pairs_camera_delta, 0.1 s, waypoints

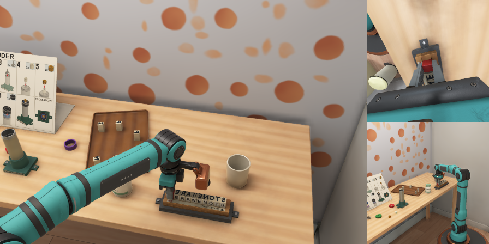R -43 244 1339, 1 76 65, 22 -63 74, 22. Camera 1118, -1 -76 -65

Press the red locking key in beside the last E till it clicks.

position x=+0 y=+5 z=+5 grip=-22
